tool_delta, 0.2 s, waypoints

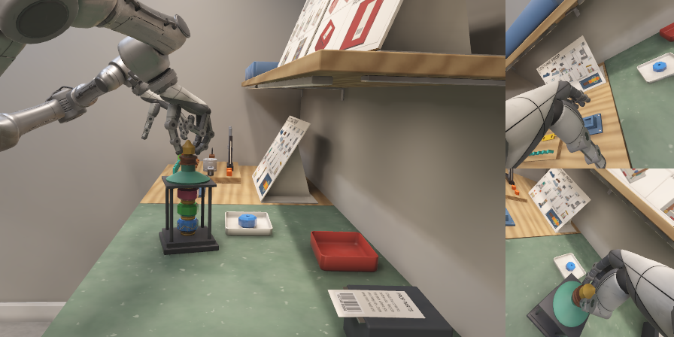R -141 131 963, 1 100 -1, 87 0 50, 23, tips 15 28 134, 26 66 135, 7 68 135, -11 46 60. L -269 144 1323, 0 100 0, -92 0 -39, 104, tips 9 10 133, 25 -112 135, 6 -113 135, -11 -113 131. Base. Camera 360, 1 18 98, 100 -3 0

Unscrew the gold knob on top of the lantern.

R498499498500501455486t501521494i499489496m499490496r500499501 L500500500500500501500 B500500500
